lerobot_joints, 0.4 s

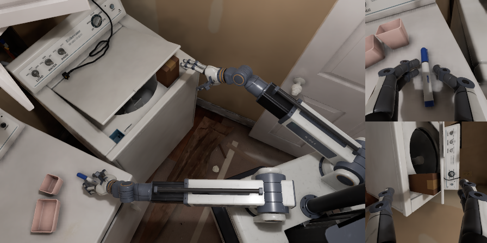R joints -31 96 96 19 -43 -14, 629 242 194, 57 60 -56, 50 29 82, 126, tips 0 -75 146, 12 74 147, -12 74 146. L joints 68 79 103 32 -30 33, 379 795 31, 54 61 -58, 60 -76 -24, 27, tips 0 23 146, 12 -21 146, -12 -22 147. Torso joints 683. Camera 24 518 1270, 36 -14 -92, -34 -94 1
{"right_j1.pos": -30.9, "right_j2.pos": 96.5, "right_j3.pos": 95.7, "right_j4.pos": 19.4, "right_j5.pos": -43.0, "right_j6.pos": -13.9, "right_grip.pos": 100, "right_thumb_x.pos": 0.0, "right_thumb_y.pos": -75.3, "right_thumb_z.pos": 145.8, "right_index_x.pos": 11.5, "right_index_y.pos": 74.1, "right_index_z.pos": 146.7, "right_middle_x.pos": -11.5, "right_middle_y.pos": 73.9, "right_middle_z.pos": 146.4, "left_j1.pos": 67.6, "left_j2.pos": 79.2, "left_j3.pos": 103.5, "left_j4.pos": 32.1, "left_j5.pos": -30.4, "left_j6.pos": 33.1, "left_grip.pos": 21, "left_thumb_x.pos": 0.0, "left_thumb_y.pos": 22.6, "left_thumb_z.pos": 145.6, "left_index_x.pos": 11.5, "left_index_y.pos": -21.0, "left_index_z.pos": 146.3, "left_middle_x.pos": -11.5, "left_middle_y.pos": -22.1, "left_middle_z.pos": 147.0, "t1.pos": 683.1}

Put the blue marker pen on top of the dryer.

{"right_j1.pos": -30.9, "right_j2.pos": 96.5, "right_j3.pos": 95.6, "right_j4.pos": 19.4, "right_j5.pos": -43.0, "right_j6.pos": -13.9, "right_grip.pos": 100, "right_thumb_x.pos": 0.0, "right_thumb_y.pos": -75.2, "right_thumb_z.pos": 145.8, "right_index_x.pos": 11.5, "right_index_y.pos": 73.6, "right_index_z.pos": 146.5, "right_middle_x.pos": -11.5, "right_middle_y.pos": 73.9, "right_middle_z.pos": 146.4, "left_j1.pos": 71.0, "left_j2.pos": 84.7, "left_j3.pos": 50.1, "left_j4.pos": 29.5, "left_j5.pos": -36.6, "left_j6.pos": 39.6, "left_grip.pos": 41, "left_thumb_x.pos": 0.0, "left_thumb_y.pos": 39.7, "left_thumb_z.pos": 145.6, "left_index_x.pos": 11.5, "left_index_y.pos": -38.1, "left_index_z.pos": 147.3, "left_middle_x.pos": -11.5, "left_middle_y.pos": -38.0, "left_middle_z.pos": 147.0, "t1.pos": 683.1}
